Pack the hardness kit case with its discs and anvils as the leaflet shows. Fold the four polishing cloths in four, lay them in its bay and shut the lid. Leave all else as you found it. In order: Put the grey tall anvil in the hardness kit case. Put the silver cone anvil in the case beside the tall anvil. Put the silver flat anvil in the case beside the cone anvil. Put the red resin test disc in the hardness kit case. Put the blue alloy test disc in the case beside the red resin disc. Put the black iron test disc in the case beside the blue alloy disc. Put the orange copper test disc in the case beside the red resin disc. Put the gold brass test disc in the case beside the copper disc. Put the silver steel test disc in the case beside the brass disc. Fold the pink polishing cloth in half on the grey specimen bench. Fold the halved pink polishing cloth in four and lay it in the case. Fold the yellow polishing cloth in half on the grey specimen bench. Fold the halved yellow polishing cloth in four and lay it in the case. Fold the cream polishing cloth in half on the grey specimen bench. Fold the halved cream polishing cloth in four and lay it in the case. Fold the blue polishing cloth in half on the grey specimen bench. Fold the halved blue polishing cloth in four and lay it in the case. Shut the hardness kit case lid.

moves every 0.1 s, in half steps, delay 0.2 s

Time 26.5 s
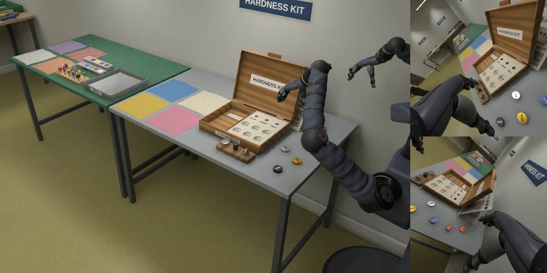C533 R681694658500600500430500571096t515488623i521606624m504606625r487607622l472604602e767688648 L597702621500600500570500429096t515512623i521394624m504394625r487393622l472396602e599694535

hold
Re505494489
Re512482472
Re516476459
Re515474454
Re511476453
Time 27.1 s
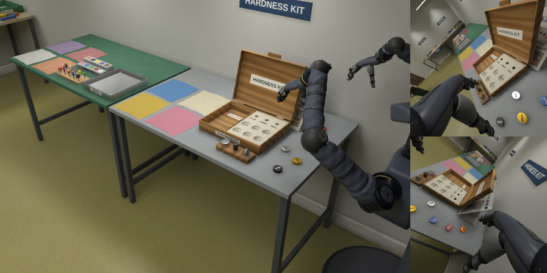C533 R681694658500600500430500571096t515488623i521606624m504606625r487607622l472604602e769685642 L597702621500600500570500429096t515512623i521394624m504394625r487393622l472396602e599694535

Re510476451
Re507474448
Re505474447
Re502480457
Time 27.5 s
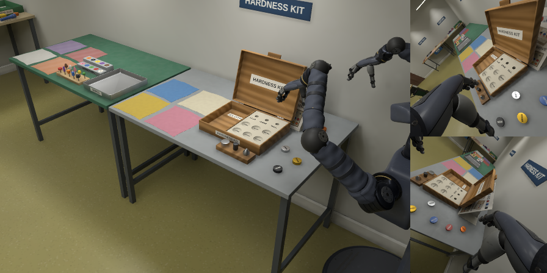C533 R681694658500600500430500571096t515488623i521606624m504606625r487607622l472604602e771681635 L597702621500600500570500429096t515512623i521394624m504394625r487393622l472396602e599694535

hold
hold
hold
hold
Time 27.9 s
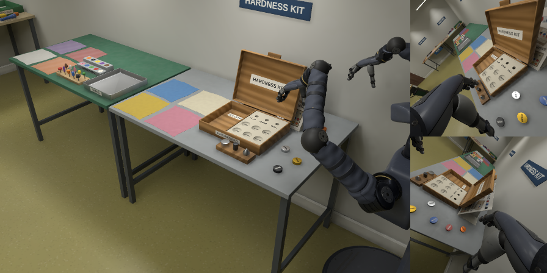C533 R681694658500600500430500571096t515488623i521606624m504606625r487607622l472604602e772677626 L597702621500600500570500429096t515512623i521394624m504394625r487393622l472396602e599694535

hold
B504500500
B515500500
B531500500
B544500500
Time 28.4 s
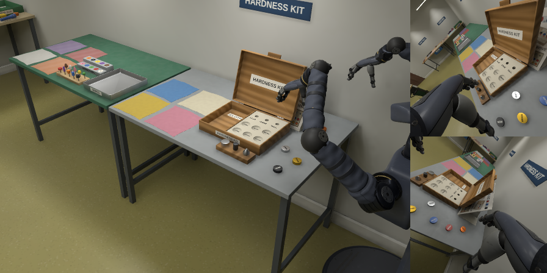C533 R681694658500600500430500571096t515488623i521606624m504606625r487607622l472604602e770677628 L597702621500600500570500429096t515512623i521394624m504394625r487393622l472396602e597694536

B552500500
B553500500
B547500500
B536500500
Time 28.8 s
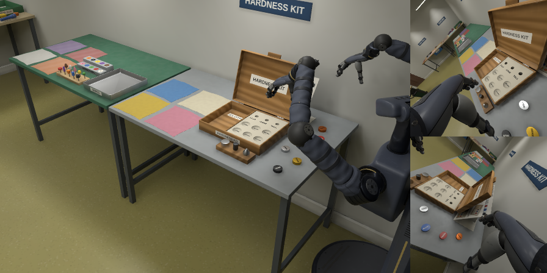C533 R669694671500600500430500571096t515488623i521606624m504606625r487607622l472604602e759677639 L584703634500600500570500429096t515512623i521394624m504394625r487393622l472396602e586694547

B521500500
hold
hold
hold
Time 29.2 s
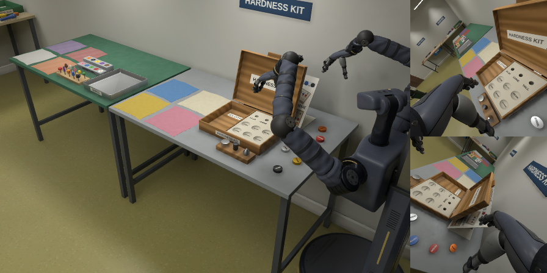C533 R656695683500600500430501571096t515488623i521606624m504606625r487607622l472604602e748677651 L572703646500600500570499429096t515512623i521394624m504394625r487393622l472396602e575694559

hold
hold
hold
hold
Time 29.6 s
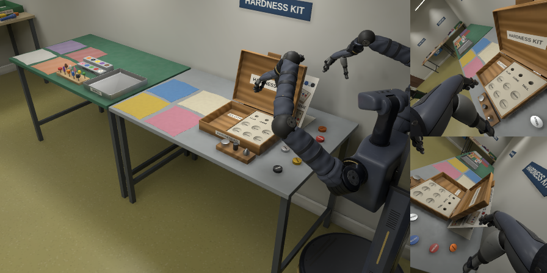C533 R658694682500600500430500571096t515488623i521606624m504606625r487607622l472604602e748677650 L574702645500600500570500429096t515512623i521394624m504394625r487393622l472396602e575694559

hold
Lr500501500
Li501500500m501500500r500518501l500505503
Li502500500r500547490l503533506
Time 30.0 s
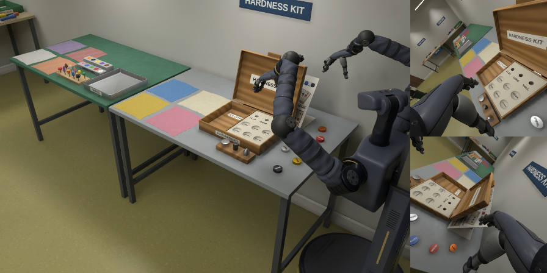C533 R658694682500600500430500571096t515488623i521606624m504606625r487607622l472604602e748677651 L573702645500600500570500429096t515512623i521394624m504394625r487393622l472396602e575694559

Li502500500m502500500r502562461l507560489
Lr503543450l507556460
Lr502517459l502528455
Lr501502481l500503472
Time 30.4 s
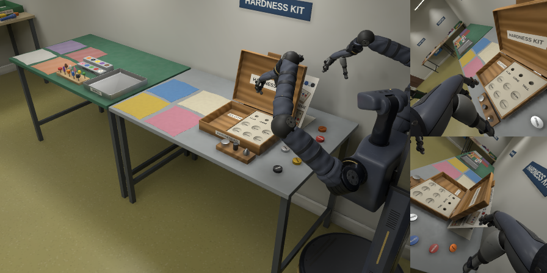C533 R657694682500600500430500571096t515488623i521606624m504606625r487607622l472604602e748677651 L573702645500600500570500429096t515512623i523395624m505394625r488444608l476433607e575694559

Lr500500494l501499492
L500502500t500497501i500506501m500503500r500500498l501500496
L494510498500502500500t500489501i500515501m500512500
L486520498500504500500t500488501i501514501m500512500
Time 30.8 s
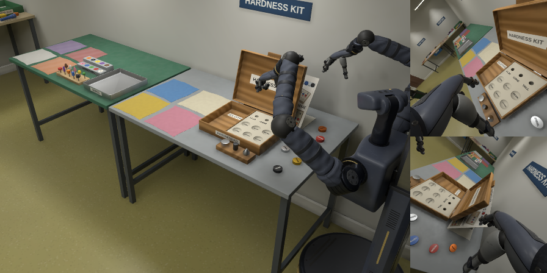C533 R657694682500600500430500571096t515488623i521606624m504606625r487607622l472604602e748677651 L573702645500600500570500429096t515512623i523394624m506394625r490460567l478461563e575694559

L474536495500508500500t500488500i501511500m500512500
L466550495500512500500t500489500i500511500m500512500
L460560493500514500500t500487500i500511500m500512500
L457566492500516500500t500489500i500504500m500511500
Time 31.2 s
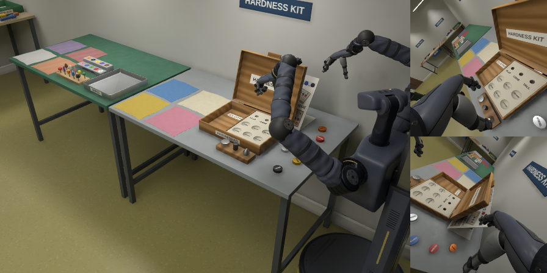C533 R658694682500600500430500571096t515488623i521606624m504606625r487607622l472604602e748677651 L570707644500600500568500427076t515499624i524411626m506407625r490460567l479461560e572697557

L454568493500516500500t500496500i500504500m500505500e468544468
L454568493500516500500t500497500m500503500e471544469
L455568491500516500500t500497500i500503500m500502500r500499499l500500499e473548471
L455568491500514500500t500499500i500501500m500501500e477546473
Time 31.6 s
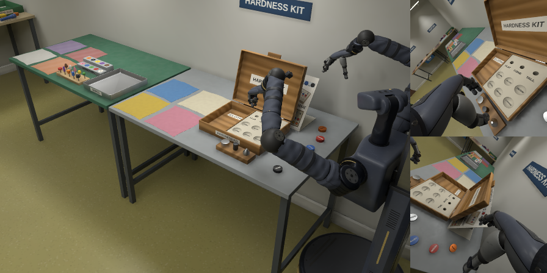C533 R657694682500600500430500571096t515488623i521606624m504606625r487607622l472604602e748677651 L561721643500600500559500419052t515487624i524420626m506420625r490460567l479461560e564706551

L454568493500514500500t500497500i500502500m500502500e480542474
L454568493500516500500t500499500i500499500m501500500
L455568491500516500500i500499500
L455568491500516500500t500501500m500499500
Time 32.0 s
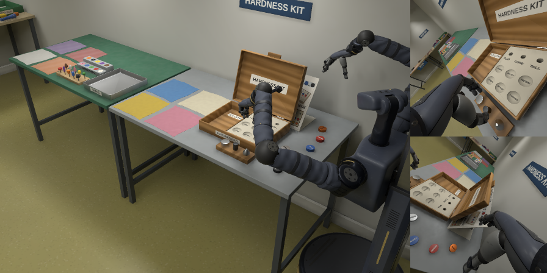C533 R657694682500600500430500571096t515488623i521606624m504606625r487607622l472604602e748677651 L551736641500600500549500413047t515485624i524423626m506422625r490459566l479461559e559716545

L458562494500514500500
L464556494502512501500
L473542494502510501500
L480530496500508500500
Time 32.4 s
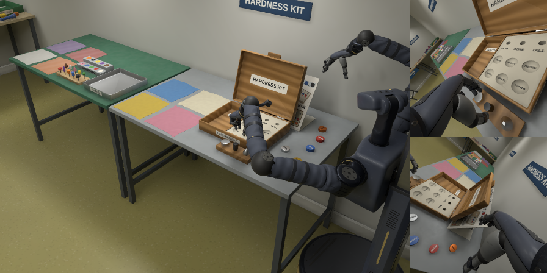C533 R657694682500600500430500571096t515488623i521606624m504606625r487607622l472604602e748677651 L541750639500600499539500408048t515484624i524422626m506422625r490459566l479461559e556726541

L490514499
hold
hold
hold
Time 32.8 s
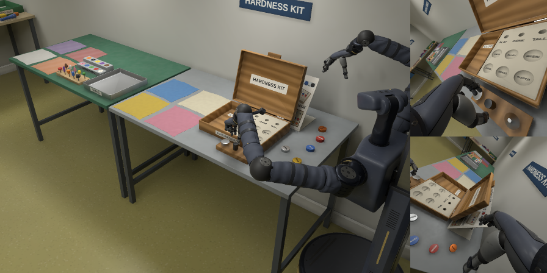C533 R657694682500600500430500571096t515488623i521606624m504606625r487607622l472604602e748677651 L537758639500600500533500406048t515485624i524422626m506421625r490459566l479461559e555730539

L500506500
L500512500
L500520500e499504496
L500526500e499504496
L501532502e499506496
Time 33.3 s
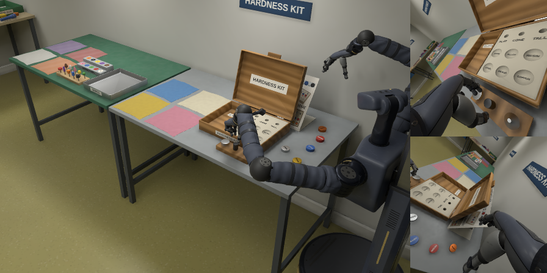C533 R657694682500600500430500571096t515488623i521606624m504606625r487607622l472604602e748677651 L537759639500600500533500406048t515485624i524422626m506421625r490459566l479461559e555731539

L501534502
L501532502
L500530500
L500522500
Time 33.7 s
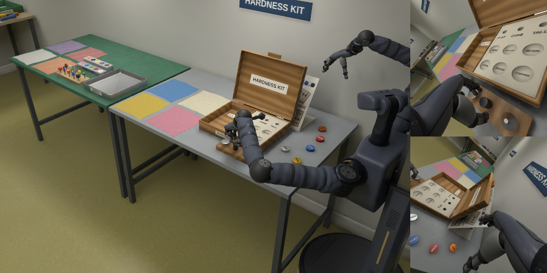C533 R657694682500600500430500571096t515488623i521606624m504606625r487607622l472604602e748677651 L537765639500600500533500406048t515485624i524422626m506421625r490459566l479461559e555732538

L500514500
L500506500
hold
hold
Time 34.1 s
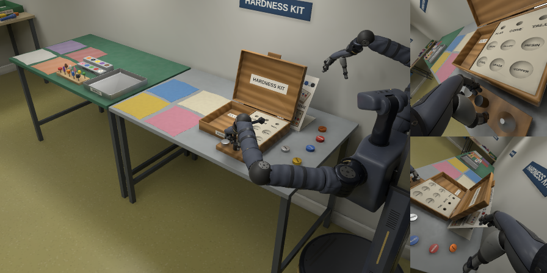C533 R657694682500600500430500571096t515488623i521606624m504606625r487607622l472604602e748677651 L537770639500600500533500406048t515485624i524422626m506421625r490459566l479461559e554734538

Lt500496500i500505500m500504500
Lt500495500i500506500m500505500
Lt500495500i500506500m500505500
Lt500495500i500506500m500505500
Lt500496500i500506500m500505500
